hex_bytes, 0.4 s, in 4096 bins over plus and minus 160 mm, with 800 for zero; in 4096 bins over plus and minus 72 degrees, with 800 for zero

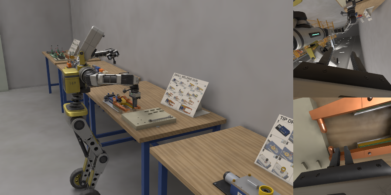R -94 755 2155, -1 100 0, -51 0 86, 14. L -293 420 2529, 20 6 -98, 89 -43 16, 56. Base. Camera 1664, 0 30 95, 100 0 0

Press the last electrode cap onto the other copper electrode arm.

7E77FD801800800800DFD8008008008008008007DD800800800
